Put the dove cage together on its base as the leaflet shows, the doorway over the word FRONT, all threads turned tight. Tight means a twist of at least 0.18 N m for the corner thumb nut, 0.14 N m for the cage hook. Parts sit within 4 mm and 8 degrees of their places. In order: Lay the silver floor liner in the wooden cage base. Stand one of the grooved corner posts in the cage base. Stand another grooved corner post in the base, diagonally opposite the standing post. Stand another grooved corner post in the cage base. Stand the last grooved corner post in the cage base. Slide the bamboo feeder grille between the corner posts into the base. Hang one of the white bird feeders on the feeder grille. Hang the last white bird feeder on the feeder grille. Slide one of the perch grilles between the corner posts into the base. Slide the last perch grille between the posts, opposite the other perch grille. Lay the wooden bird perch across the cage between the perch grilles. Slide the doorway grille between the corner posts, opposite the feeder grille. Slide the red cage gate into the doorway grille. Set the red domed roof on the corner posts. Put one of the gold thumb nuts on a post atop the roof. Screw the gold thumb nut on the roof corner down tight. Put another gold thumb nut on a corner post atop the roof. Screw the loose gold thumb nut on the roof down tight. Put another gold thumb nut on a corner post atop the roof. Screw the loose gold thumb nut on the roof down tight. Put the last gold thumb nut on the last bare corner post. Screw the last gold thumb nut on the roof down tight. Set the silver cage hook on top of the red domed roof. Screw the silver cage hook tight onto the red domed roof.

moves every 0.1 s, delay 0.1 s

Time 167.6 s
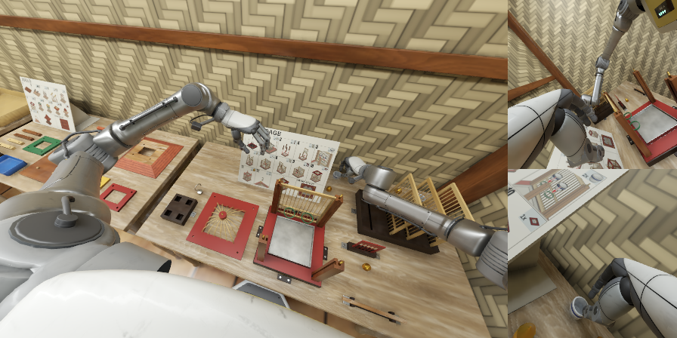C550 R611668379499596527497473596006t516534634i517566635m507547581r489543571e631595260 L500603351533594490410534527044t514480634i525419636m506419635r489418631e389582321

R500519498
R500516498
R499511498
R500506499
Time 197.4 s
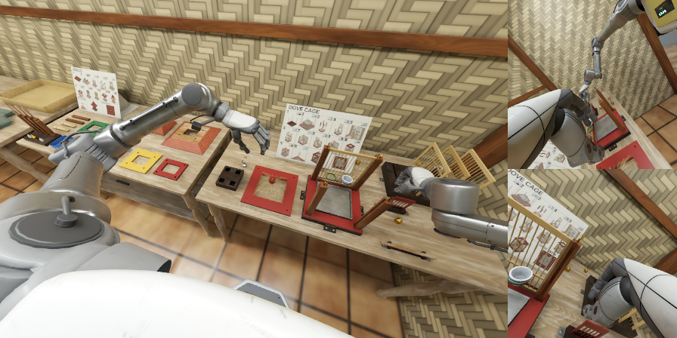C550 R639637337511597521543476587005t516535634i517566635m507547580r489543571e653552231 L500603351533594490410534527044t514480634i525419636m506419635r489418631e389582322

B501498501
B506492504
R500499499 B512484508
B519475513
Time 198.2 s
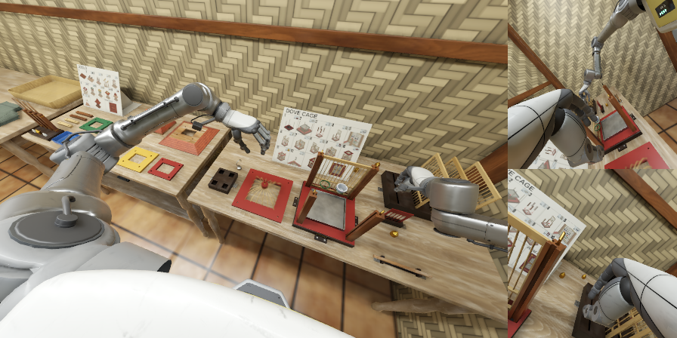C550 R639637337511597521543477587005t516535634i517566635m507547580r489543571e651553229 L501603351533594490410535527044t514480634i525419636m506419635r489418631e387582322

B540449527
B541447528
B541447527
B539449526
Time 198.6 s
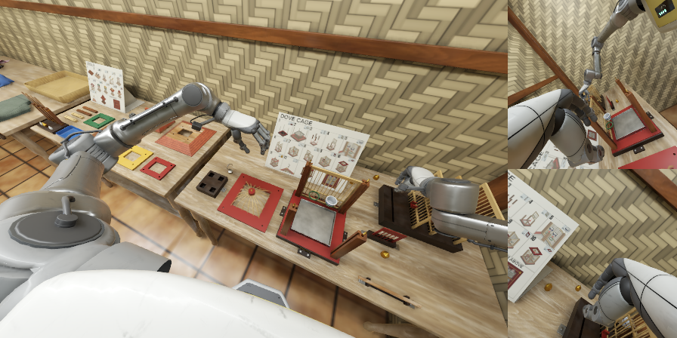C550 R639637337511597521543476587005t516535634i517566635m507547580r489543571e650552229 L501603351533594490410534527044t514480634i525419636m506419635r489418631e387582322

B537452525
B534456523
B530462520
B524469517
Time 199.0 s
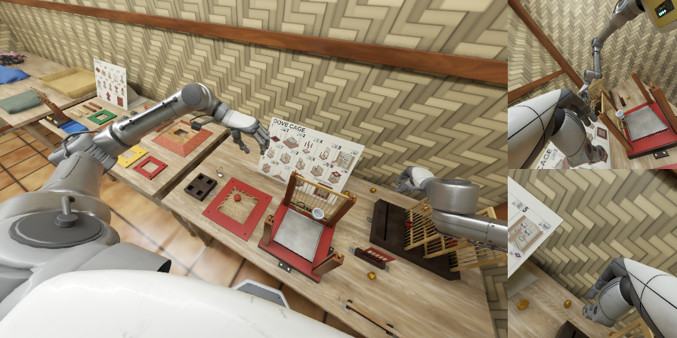C550 R638637337510597521543477587005t516535634i517566635m507547580r489543571e650552229 L500603351533594490410534527044t514480634i525419636m506419635r489418631e386582321

B518475513
B512483508
hold
hold
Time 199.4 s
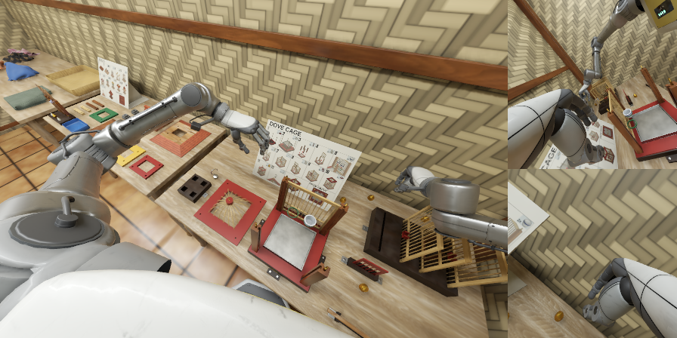C550 R638637337510597521543477587005t516535634i517566635m507547580r489543571e652552230 L500603351533594490410534527044t514480634i525419636m506419635r489418631e387582321

hold
hold
hold
hold
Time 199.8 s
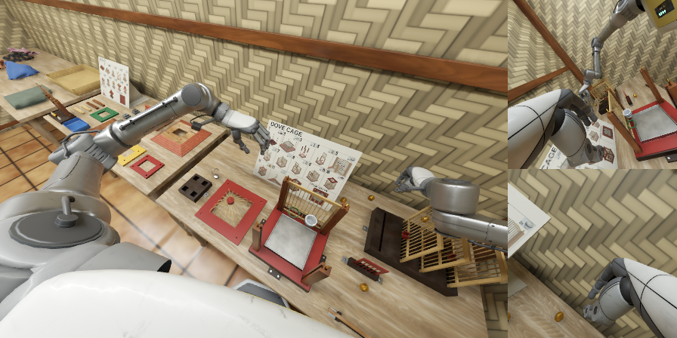C550 R639636337511597521543476587005t516535634i517566635m507547580r489543571e654552231 L501603351533594490410535527044t514480634i525419636m506419635r489418631e389582322

hold
hold
hold
hold
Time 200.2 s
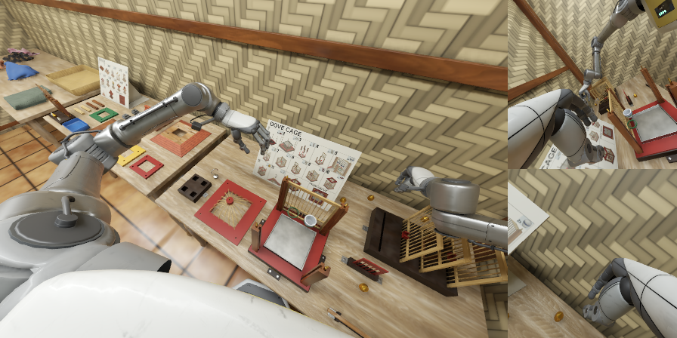C550 R639637337510597521543476587005t516535634i517566635m507547580r489543571e653552231 L500603351533594490410534527044t514480634i525419636m506419635r489418631e389582322

R499489499t500499500i500501500
R500477499
R501465499
R504459497498499501500
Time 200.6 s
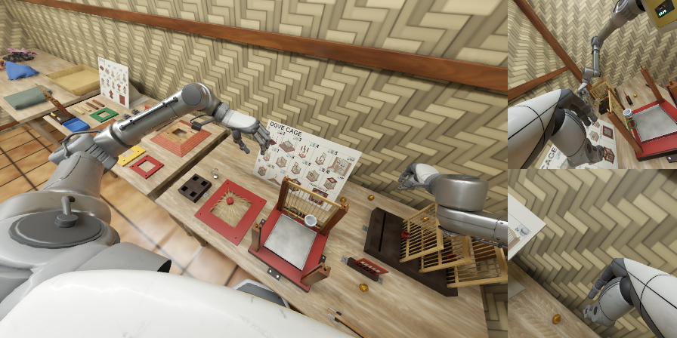C550 R639630337510597521543476587006t516535634i517566635m507547580r489543571e653550230 L500603351533594490410534527044t514480634i525419636m506419635r489418631e389582321

R512464493493498502500
R522473490489496504500
R534484486484494506500e496466496
R543492482482493508500
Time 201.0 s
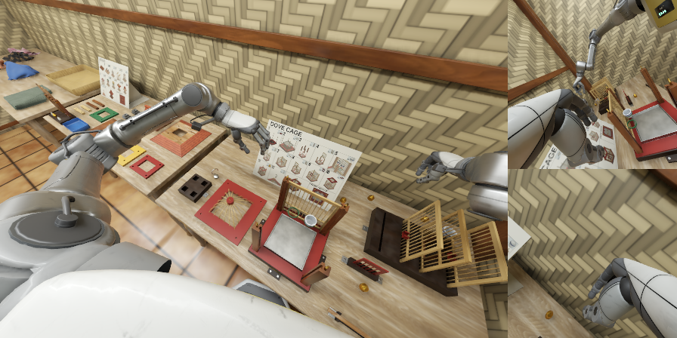C550 R646617334505599509539489591006t516534634i517566635m507547580r489543571e654537225 L501603351533594490410535527044t514480634i525419636m506419635r489418631e389582322

R546496480484492507500
R545498478488492504500
R544498476493492502500
R544498475497492501500
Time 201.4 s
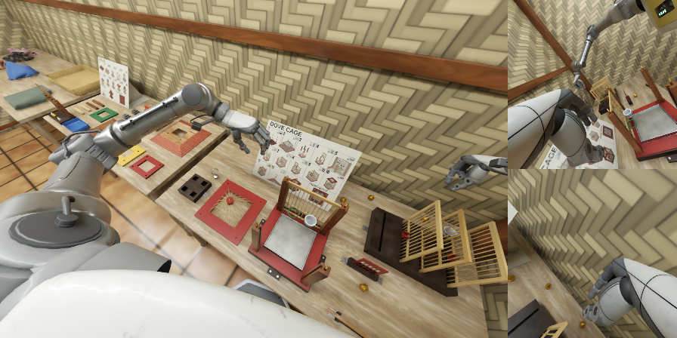C550 R668616323496599488526512596006t516534634i517566635m507547580r489543571e652527223 L500603351533594490410534527044t514480634i525419636m506419635r489418631e389582321

R545498475501491499500
R545499475504491498500
R545499474510491498500
R543501474515492498500
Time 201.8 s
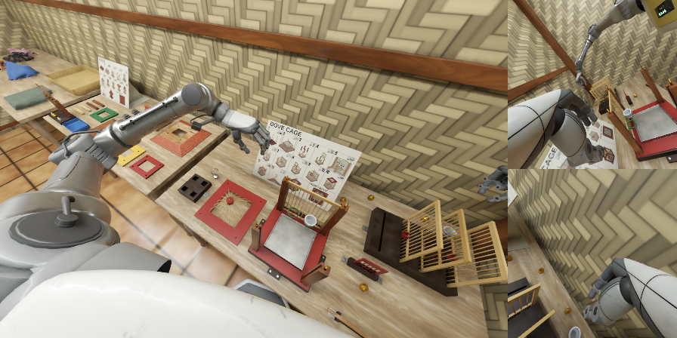C550 R686616314498600493515508599006t516534634i517566635m507547580r489543571e652528219 L500603351533594490410534527044t514480634i525419636m506419635r489418631e389582322

R538506476516493498500
R531514480515494498500
R520527487511496498500
R510538493506498499500
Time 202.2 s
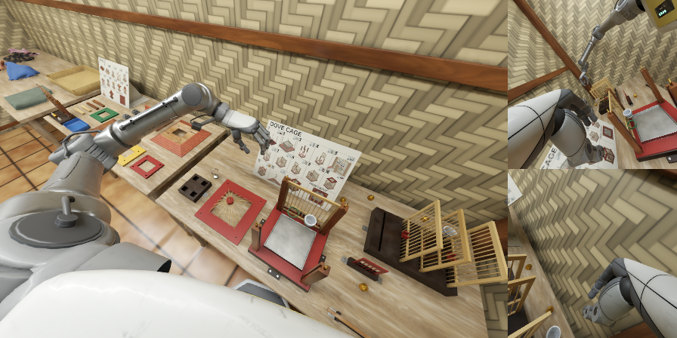C550 R702621306501599515505485599006t516534634i517566635m507547580r489543571e653534212 L500603351533594490410534527044t514480634i525419636m506419635r489418631e389582322

R503545497e503540506
R499549499e502546504
R498551499e500550507
R498549499e498547510
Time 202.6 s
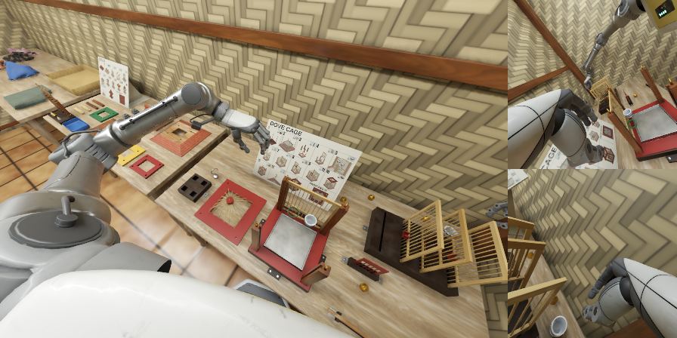C550 R703641305500598518504482598006t516534634i517566635m507547580r489543571e655550214 L500602351533594490410534527044t514480634i525419636m506419635r489418631e388582322

R498548498
R498543499
R498533500
R498522500
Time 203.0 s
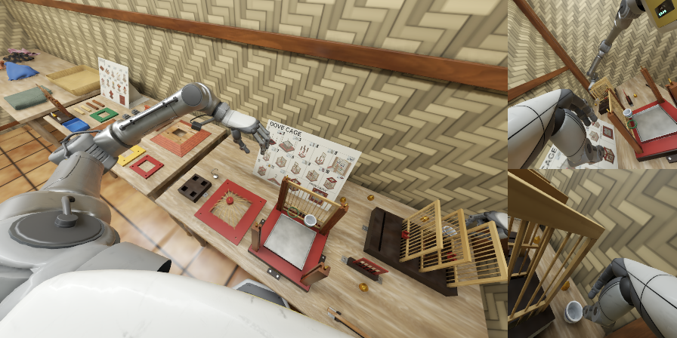C550 R703662305500598518504482598006t516534634i517566635m507547580r489543571e653569218 L500603351533594490410534527044t514480634i525419636m506419635r489418631e388582322

R498510499
hold
hold
hold
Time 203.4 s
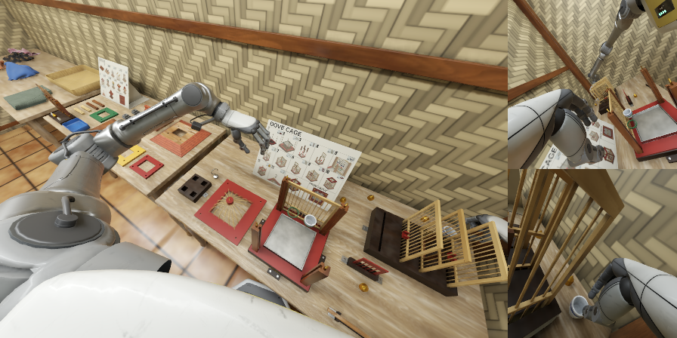C550 R703666305501598518504482598006t516534634i517566635m507547580r489543571e652575219 L500603351533594490410534527044t514480634i525419636m506419635r489418631e388582322

hold
hold
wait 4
R498506497501500500500
R497514495
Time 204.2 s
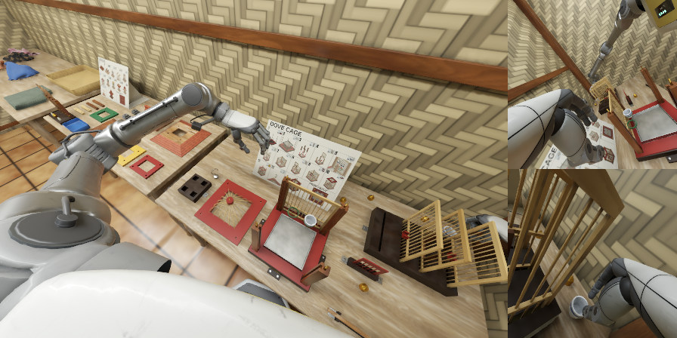C550 R703666305501598519504481598006t516534634i517566635m507547580r489543571e652575219 L500603351533594490410534527044t514480634i525419636m506419635r489418631e389582322

R497518496
R498518498
R499516499
R498512499
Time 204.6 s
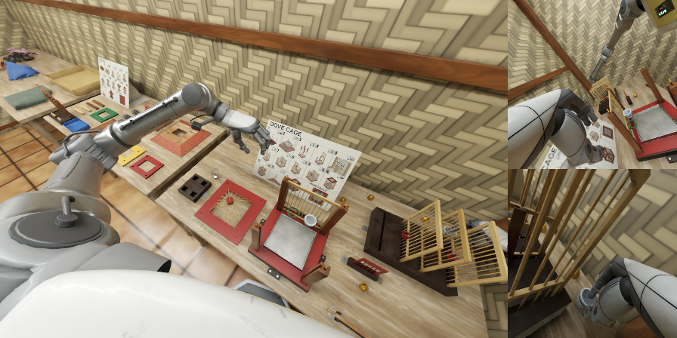C550 R703675303500598519504481598006t516534634i517566635m507547580r489543571e649581221 L500603351533594490410534527044t514480634i525419636m506419635r489418631e388582322

R498505499
hold
hold
hold
hold
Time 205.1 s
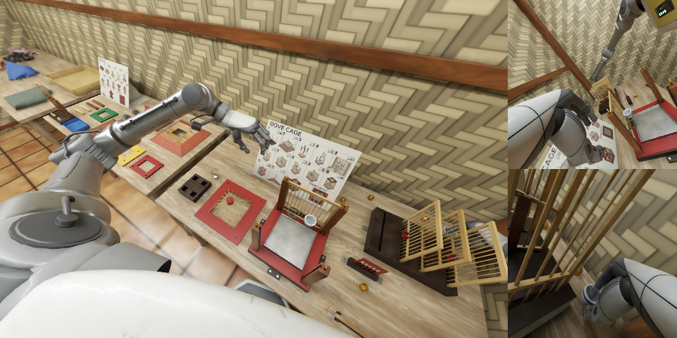C550 R703677303501598519504481598006t516534634i517566635m507547580r489543571e648585223 L500603351533594490410534527044t514480634i525419636m506419635r489418631e389582322

Rt500503500i500497500
Rt501505500i501496500
Ri501496500
Rt500504500i500495500
Rt501504500i500496500
Ri500495500
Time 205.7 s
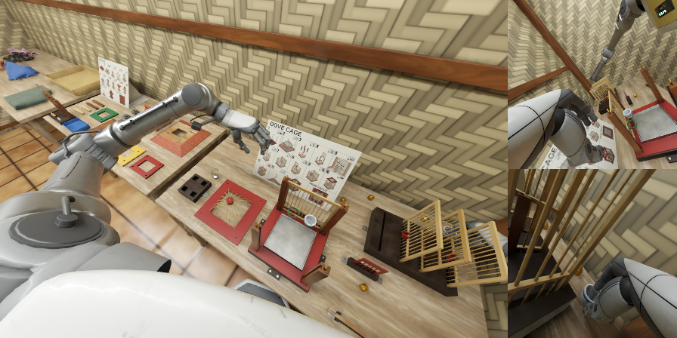C550 R703677303501598519504481598000t517539634i518561636m507547580r489543571e648585223 L500603351533594490410534527044t514480634i525419636m506419635r489418631e389582322

Rt500502499i500497499
Rt500507498i501492497m500500498r500500498
Rt501512496i502488495m500500496r500500497
Rt501514495i502487495r500500497
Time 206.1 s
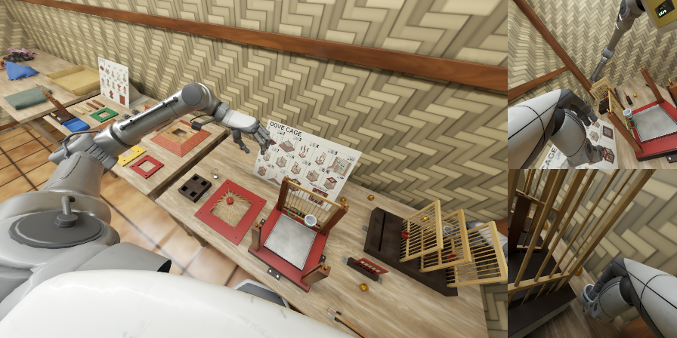C550 R703677303501598519504481598000t517540634i518559635m507547580r489543571e648585222 L500603351533594490410534527044t514480634i525419636m506419635r489418631e389582322

Rt501514495i502487495m500500497r500500497
Rt501514495m500500497r500500497
Rt501514495m500500497r500500497
Rt501514495m500500497r500501497
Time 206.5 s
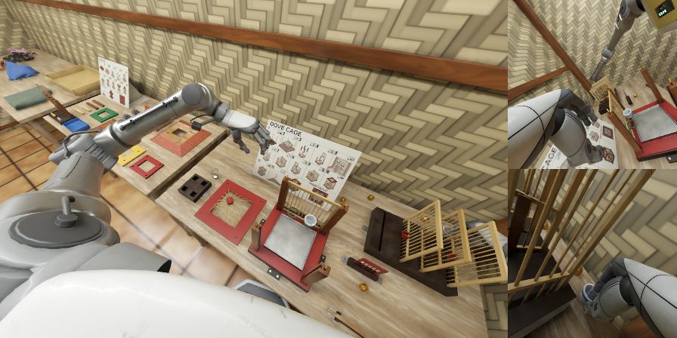C550 R703677303501598519504481598000t517542634i518558635m507547575r489543567e648585222 L500603351533594490410534527044t514480634i525419636m506419635r489418631e389582322

Rt501514495m500500497r500501497
Rt501513495m500500497r500501497
Rt501514495m500500497r500501497
Rt501513495m500500497
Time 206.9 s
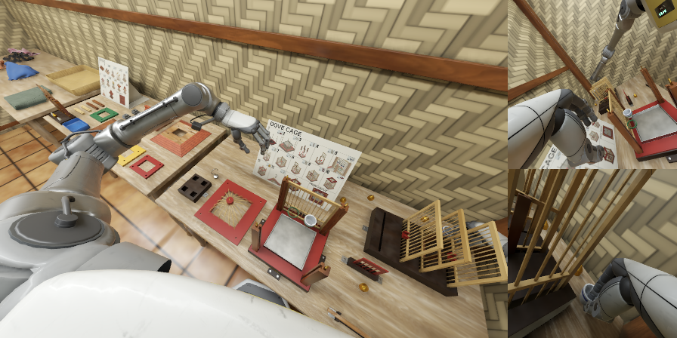C550 R703677303501598519504481598000t517542634i518558635m507547571r489545563e648585222 L500603351533594490410534527044t514480634i525419636m506419635r489418631e389582322

Rt501513495m500501498r500501499
Rt501513495m500501498r500501499
Rt501514495
Rt501514495
Rt501514495
R499493500t501514495
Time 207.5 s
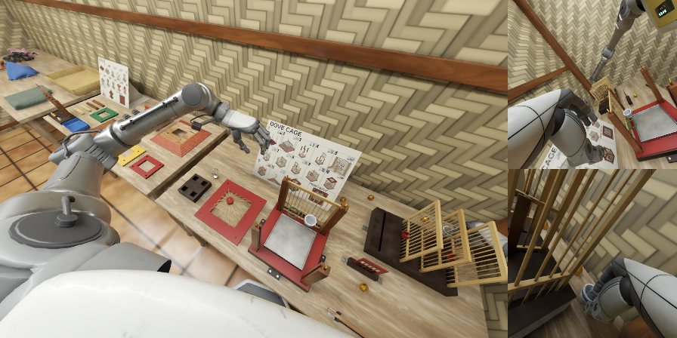C550 R703677303501598519504481598000t517542634i518558635m507548568r489546560e648585222 L500603351533594490410534527044t514480634i525419636m506419635r489418631e389582322

R499484500t501514495
R499472499t501513495
R498462498t501513495
R498454499t501513495
